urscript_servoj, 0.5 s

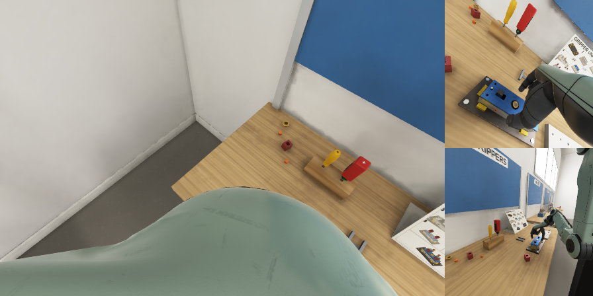R joints 96 -13 122 33 -92 -59, 166 -324 80, 0 0 -100, 87 -50 0, 46, tips 20 12 149, 20 101 150, 8 52 89, -13 49 79. Torso joints 773. Base. Camera 95 15 887, 49 12 -86, 24 -97 0
servoj([1.6745, -0.2213, 2.1313, 0.5799, -1.6082, -1.0369])
rq_move(153)
set_thumb([0.020, 0.012, 0.149])
set_index([0.020, 0.101, 0.150])
set_middle([0.008, 0.052, 0.089])
set_ring([-0.013, 0.049, 0.079])
set_torso([0.773])
set_base([0.000, 0.000, 0.0000])

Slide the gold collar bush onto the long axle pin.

servoj([1.4044, -0.3213, 2.2630, 0.5818, -1.6351, -1.0055])
rq_move(154)
set_middle([0.008, 0.053, 0.089])
set_ring([-0.014, 0.049, 0.079])
set_base([0.000, 0.000, 0.0004])
